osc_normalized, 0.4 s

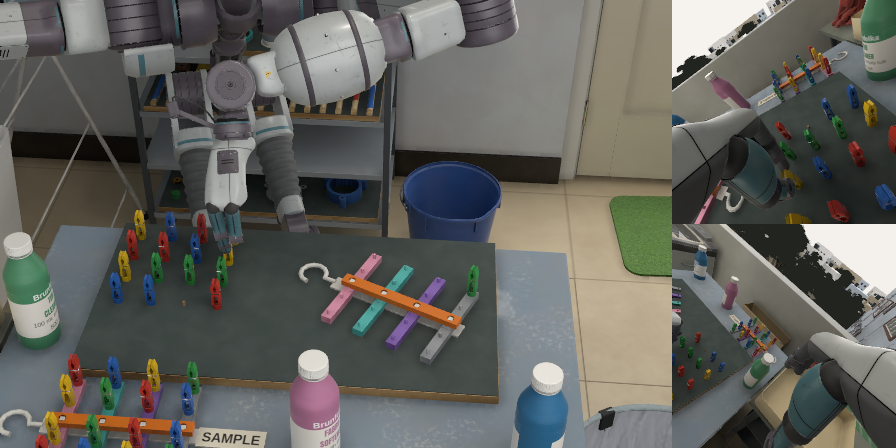R 550 -479 363, 0 0 -100, 100 0 0, 119, tips 21 -14 152, 30 130 154, 6 130 155. L 666 -124 77, -1 0 -100, -98 18 1, 4, tips 22 -40 153, 24 -74 155, 9 -54 93. Camera 2087 -288 1240, -76 19 -63, 25 97 -1

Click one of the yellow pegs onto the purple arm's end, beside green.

[0.000, -0.001, 0.000, 0.000, 0.000, 0.000, -1.00, 0.000, 0.000, 0.000, 0.000, 0.000, 0.000, 0.000, 0.000, 0.000, 0.000, -0.001, 0.025, 0.000, 0.000, 0.000, 1.00, 0.000, -0.040, -0.011, 0.002, 0.038, -0.010, 0.000, 0.000, 0.000]
